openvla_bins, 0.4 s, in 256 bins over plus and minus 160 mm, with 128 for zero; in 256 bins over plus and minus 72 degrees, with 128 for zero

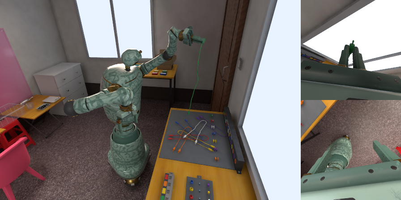R -128 154 979, 5 87 49, -64 40 -65, 110. L 325 -371 1031, 78 42 -47, -33 -35 -87, 12. Base. Camera 860, -5 -87 -48

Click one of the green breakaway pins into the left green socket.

128 128 128 128 128 128 255 128 128 128 128 128 128 0 150 138 120
